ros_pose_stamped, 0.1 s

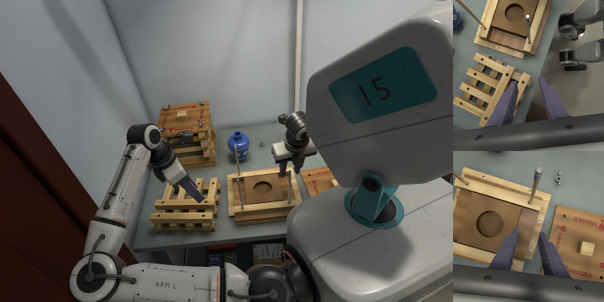R 428 -41 132, 27 -6 -96, -20 -98 0, 40. L 414 287 223, 2 -29 -96, -99 -11 1, 42. Base. Camera -154 321 846, 73 -19 -66, -37 -92 -14
right_pose: {position: {x: 0.4281, y: -0.0407, z: 0.1316}, orientation: {x: 0.985, y: -0.099, z: 0.140, w: 0.016}}
right_gripper: {position: 0.0399}
left_pose: {position: {x: 0.4144, y: 0.2866, z: 0.2233}, orientation: {x: 0.739, y: -0.658, z: 0.104, w: 0.101}}
left_gripper: {position: 0.0420}
base: {forward: 0.0000, left: 0.0000, turn_left: 0.000}

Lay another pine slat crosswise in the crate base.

right_pose: {position: {x: 0.4166, y: -0.0768, z: 0.1625}, orientation: {x: 0.988, y: -0.043, z: 0.151, w: 0.008}}
left_pose: {position: {x: 0.4382, y: 0.2945, z: 0.1965}, orientation: {x: 0.696, y: -0.709, z: 0.080, w: 0.079}}
